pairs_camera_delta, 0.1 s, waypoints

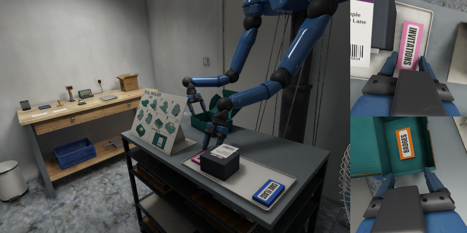R 160 -31 1319, 33 93 -18, -88 23 -41, 82. L 167 159 935, -30 95 -1, -64 -20 74, 61. Base. Camera 500, -9 -94 -33

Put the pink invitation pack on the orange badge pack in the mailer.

R: position x=+3 y=+12 z=+3 rotation rx=+0.8 ry=+0.2 rz=+0.0 grip=+1 | L: position x=-4 y=+5 z=+0 rotation rx=+0.2 ry=+0.8 rz=+0.0 grip=-5 | base forward=+0 left=+0 turn_left=+0.0
